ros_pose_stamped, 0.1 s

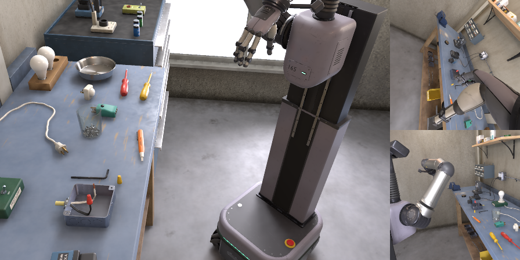R 452 52 1234, 0 0 -100, 100 0 0, 81, tips 13 -10 103, 18 89 104, 3 90 105, -11 90 102. Camera 1137 507 1612, -58 -54 -60, -72 70 7
pose: {position: {x: 0.4518, y: 0.0520, z: 1.2343}, orientation: {x: -0.707, y: -0.707, z: -0.001, w: 0.000}}
gripper: {position: 0.0806}
thumb: {thumb_x: 0.0125, thumb_y: -0.0103, thumb_z: 0.1033}
index: {index_x: 0.0178, index_y: 0.0890, index_z: 0.1043}
middle: {middle_x: 0.0033, middle_y: 0.0896, middle_z: 0.1053}
ring: {ring_x: -0.0106, ring_y: 0.0899, ring_z: 0.1022}

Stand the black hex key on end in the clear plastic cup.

pose: {position: {x: 0.4516, y: 0.0519, z: 1.2338}, orientation: {x: -0.707, y: -0.707, z: -0.001, w: 0.000}}
index: {index_x: 0.0168, index_y: 0.0890, index_z: 0.1043}
middle: {middle_x: 0.0033, middle_y: 0.0811, middle_z: 0.1048}
ring: {ring_x: -0.0106, ring_y: 0.0854, ring_z: 0.1027}
